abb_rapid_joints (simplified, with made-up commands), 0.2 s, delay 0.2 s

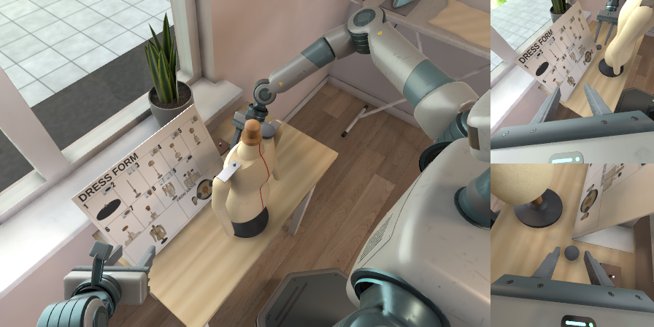R joints 91 40 -124 95 -58 36 -64, 592 -144 40, -5 53 -85, 100 9 0, 61. L joints 90 85 -90 129 -82 48 -12, 514 320 268, 41 -53 -74, -79 -61 0, 60. Torso joints 685. Base. Camera 194 383 948, 34 -48 -81, -79 -62 4
T_ROB_R: MoveAbsJ [90.7,40.0,-123.6,95.1,-58.4,36.2,-63.5], v10, fine, tool0;
T_ROB_R: g_MoveTo 60.7;
T_ROB_L: MoveAbsJ [90.3,85.4,-90.1,128.8,-81.9,48.4,-11.8], v10, fine, tool0;
T_ROB_L: g_MoveTo 59.9;
Set_torso [685.2];
Set_base [0.0,0.0,0.0];

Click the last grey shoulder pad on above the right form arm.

T_ROB_R: MoveAbsJ [88.3,38.1,-123.5,93.7,-59.4,34.0,-63.2], v50, fine, tool0;
T_ROB_L: MoveAbsJ [90.3,85.5,-90.1,128.8,-81.9,48.4,-11.8], v10, fine, tool0;
Set_base [0.0,0.1,0.0];
